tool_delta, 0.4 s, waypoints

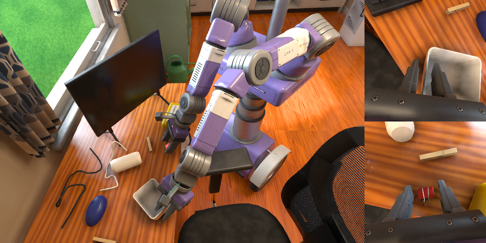R -105 719 488, -48 87 -14, -28 1 96, 50. L -105 702 224, -48 82 -31, -69 -13 71, 28. Camera 742, -5 76 64, 100 6 0

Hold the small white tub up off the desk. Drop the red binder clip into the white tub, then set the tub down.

R501500499500500500493 L500500499500500500493
